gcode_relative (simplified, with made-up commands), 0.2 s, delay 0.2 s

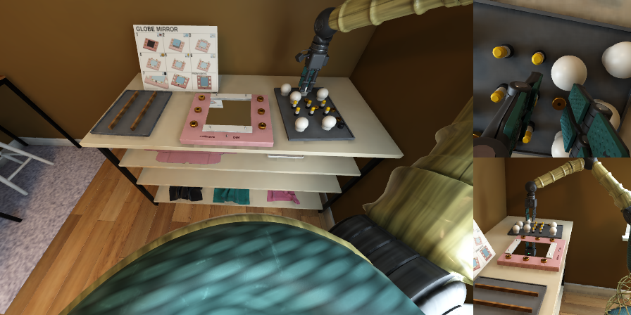R 714 -567 111, 1 1 -100, 91 -42 0, 34. Base. Head -19 52. Camera 121 -25 521, 58 -20 -79, -33 -95 0

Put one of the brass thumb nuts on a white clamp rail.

G91 G1 X2.3 Y-11.1 Z-6.8
